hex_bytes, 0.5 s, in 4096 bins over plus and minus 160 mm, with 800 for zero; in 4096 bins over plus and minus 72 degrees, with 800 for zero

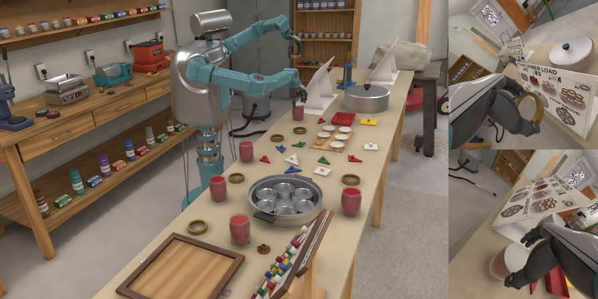R 382 713 2008, 0 100 0, 70 0 72, 77, tips 15 0 124, 24 92 126, 6 92 126. L 388 470 2197, 0 100 0, -76 0 -65, 65, tips 14 -6 125, 23 -86 125, 6 -87 125. Base. Camera 818, -4 44 90, 100 8 0

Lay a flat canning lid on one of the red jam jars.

7ED800533800800800315800800800800800800800800800800800800800800800788800800800800800800800800800800800800
